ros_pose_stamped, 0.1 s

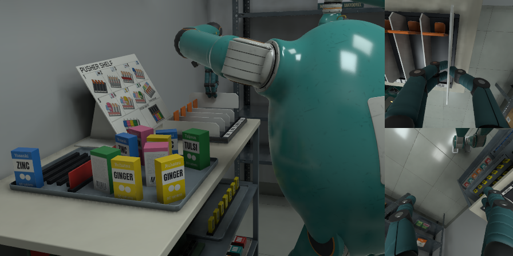R 310 -206 247, 0 -1 -100, 0 100 -1, 126, tips 0 -75 146, 12 74 147, -12 74 147. L 606 97 110, -7 5 -100, 76 -64 -9, 0, tips 0 7 144, 12 -7 146, -12 -6 146. Base. Camera -805 693 400, 91 -32 -27, -35 -94 -4
right_pose: {position: {x: 0.3103, y: -0.2060, z: 0.2468}, orientation: {x: -0.001, y: 1.000, z: -0.003, w: 0.002}}
right_gripper: {position: 0.1261}
right_thumb: {thumb_x: 0.0000, thumb_y: -0.0749, thumb_z: 0.1456}
right_index: {index_x: 0.0115, index_y: 0.0736, index_z: 0.1467}
right_middle: {middle_x: -0.0115, middle_y: 0.0736, middle_z: 0.1467}
left_pose: {position: {x: 0.6060, y: 0.0974, z: 0.1104}, orientation: {x: -0.906, y: -0.422, z: 0.021, w: 0.038}}
left_gripper: {position: 0.0000}
left_thumb: {thumb_x: 0.0000, thumb_y: 0.0070, thumb_z: 0.1441}
left_index: {index_x: 0.0115, index_y: -0.0066, index_z: 0.1461}
left_middle: {middle_x: -0.0115, middle_y: -0.0065, middle_z: 0.1457}
base: {forward: 0.0000, left: 0.0000, turn_left: 0.000}

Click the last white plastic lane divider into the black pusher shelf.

right_pose: {position: {x: 0.3104, y: -0.2061, z: 0.2466}, orientation: {x: -0.001, y: 1.000, z: -0.003, w: 0.002}}
left_pose: {position: {x: 0.6058, y: 0.0974, z: 0.0916}, orientation: {x: -0.906, y: -0.422, z: 0.021, w: 0.036}}
left_thumb: {thumb_x: 0.0000, thumb_y: -0.0197, thumb_z: 0.1266}
left_index: {index_x: 0.0115, index_y: 0.0154, index_z: 0.1340}
left_middle: {middle_x: -0.0115, middle_y: 0.0155, middle_z: 0.1338}
